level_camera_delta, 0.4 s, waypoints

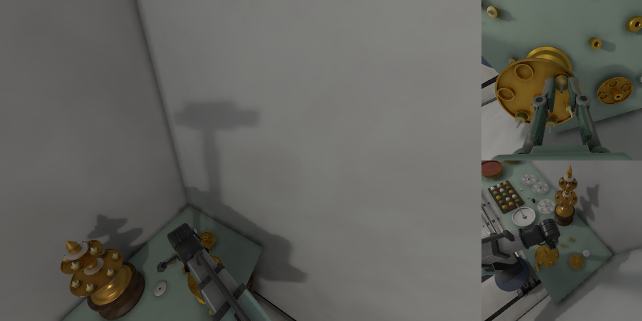R -204 754 312, 0 100 -1, -56 1 83, 19. Base. Camera 909, 0 56 83, 100 0 0

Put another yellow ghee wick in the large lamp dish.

R500508500500500500496 B500500500
